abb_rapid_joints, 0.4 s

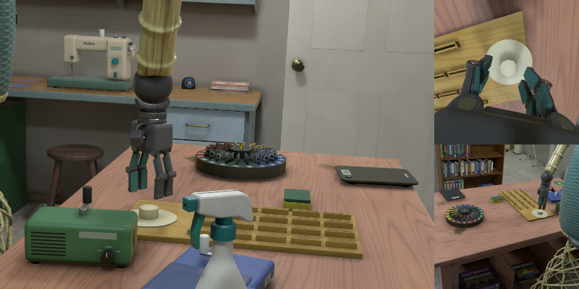R joints 128 50 2 134 -117 -34 -130, 439 -375 848, 0 0 -100, -48 88 0, 65. Torso joints 761. Base. Camera -16 -1784 1271, 39 90 -21, 92 -39 4
MoveAbsJ [128.0,49.7,2.1,133.9,-116.7,-33.7,-129.7], vmax, fine, tool0;
g_MoveTo 64.8;
Set_torso [761.2];
Set_base [0.0,0.0,0.0];

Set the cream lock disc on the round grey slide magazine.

MoveAbsJ [123.4,50.0,4.7,132.7,-120.0,-34.3,-126.8], vmax, fine, tool0;
g_MoveTo 56.8;
Set_base [0.1,0.0,0.0];
